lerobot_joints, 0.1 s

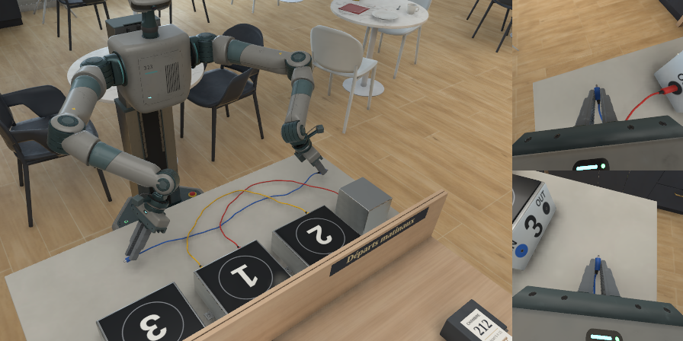R joints 94 36 -109 79 -112 95 128, 722 -421 55, 7 -57 -82, -99 -11 0, 13. L joints 94 32 -111 81 -111 94 131, 726 366 53, 11 56 -82, 98 -17 1, 13. Torso joints 683. Base. Camera 1684 -680 1128, -63 47 -62, 58 81 3
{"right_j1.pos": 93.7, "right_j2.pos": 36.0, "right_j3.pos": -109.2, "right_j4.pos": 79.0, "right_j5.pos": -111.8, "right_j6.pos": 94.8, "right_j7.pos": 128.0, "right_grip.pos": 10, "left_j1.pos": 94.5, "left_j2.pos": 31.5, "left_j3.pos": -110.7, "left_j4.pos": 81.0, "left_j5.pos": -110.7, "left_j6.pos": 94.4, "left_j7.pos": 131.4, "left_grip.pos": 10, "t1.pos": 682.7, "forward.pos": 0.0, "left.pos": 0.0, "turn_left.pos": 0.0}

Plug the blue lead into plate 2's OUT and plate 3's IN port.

{"right_j1.pos": 96.3, "right_j2.pos": 37.7, "right_j3.pos": -110.0, "right_j4.pos": 81.4, "right_j5.pos": -114.3, "right_j6.pos": 89.9, "right_j7.pos": 117.5, "right_grip.pos": 0, "left_j1.pos": 96.8, "left_j2.pos": 31.1, "left_j3.pos": -110.4, "left_j4.pos": 87.0, "left_j5.pos": -113.2, "left_j6.pos": 92.2, "left_j7.pos": 126.6, "left_grip.pos": 0, "t1.pos": 683.9, "forward.pos": -0.3, "left.pos": 0.0, "turn_left.pos": 0.0}
